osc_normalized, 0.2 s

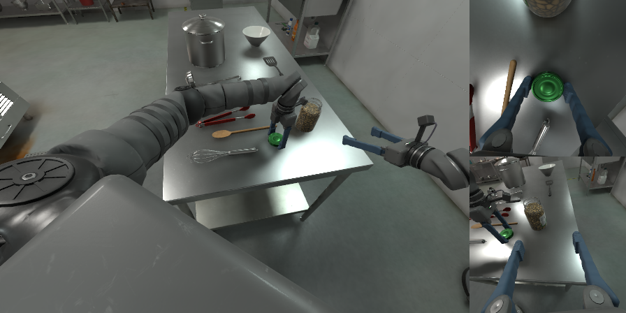R 680 -122 135, 57 68 -47, 76 -64 0, 108. L 630 148 16, 0 0 -100, -61 -79 0, 70. Camera 83 37 617, 51 30 -81, 50 -86 0

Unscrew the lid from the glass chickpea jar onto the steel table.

[0.000, 0.000, 0.000, 0.000, 0.000, 0.000, -0.75, 0.000, 0.000, 0.000, 0.000, 0.000, 0.000, 0.03]
